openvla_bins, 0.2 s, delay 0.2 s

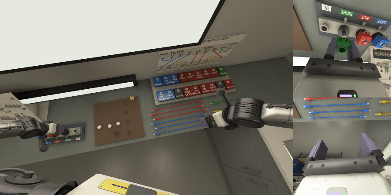R 307 98 505, -4 29 96, 94 -30 13, 94. L -546 205 675, 0 37 93, -99 14 -6, 33. Base. Head 12 69. Camera 837, 0 -36 -93

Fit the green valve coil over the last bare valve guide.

128 128 128 128 128 128 255 127 128 128 128 128 129 1 128 128 128 128 128
